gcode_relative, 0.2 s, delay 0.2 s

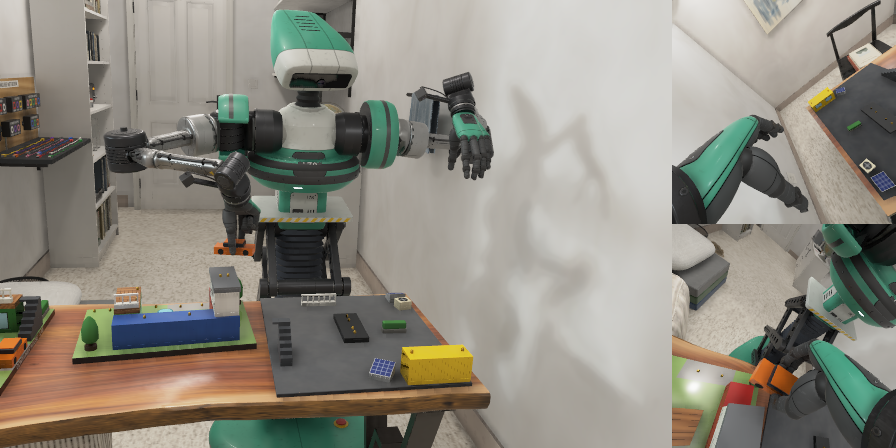R 340 -202 933, 0 0 -100, -98 21 0, 32, tips 15 22 124, 23 70 125, 6 70 125, -10 43 56, -22 42 51. L 360 328 1126, 0 -1 -100, -100 1 0, 96, tips 15 12 123, 21 -106 124, 4 -106 125, -13 -107 122, -28 -104 102. Base. Camera 1654 -231 1336, -95 19 -25, 19 98 5

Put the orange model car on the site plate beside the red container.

T1 G91 G1 X-7.8 Y-31.9 Z-28.9 A0.0 B0.0 C5.8 S17.6
